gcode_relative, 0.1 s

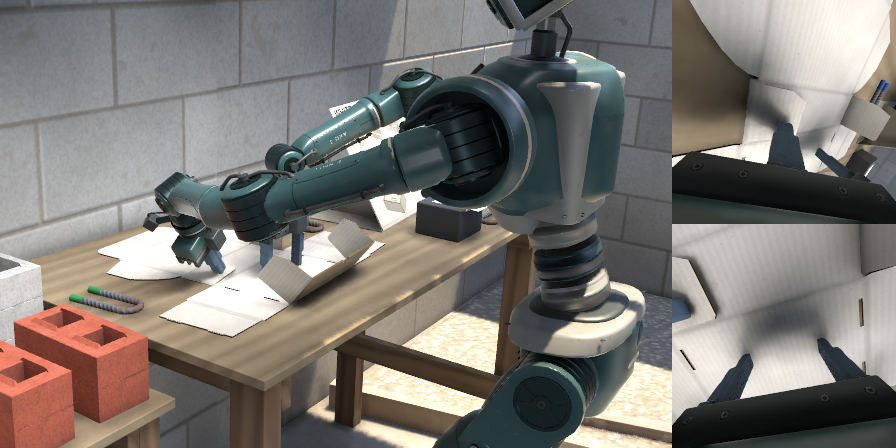R 511 -18 795, 1 0 -100, 0 -100 0, 90. L 592 79 804, 4 -58 -82, 5 -81 58, 0. Base. Camera -424 1324 1398, 50 -82 -30, -85 -53 4

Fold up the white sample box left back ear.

T1 G91 G1 X0.0 Y0.0 Z0.0 A0.0 B0.0 C0.0 S90.2
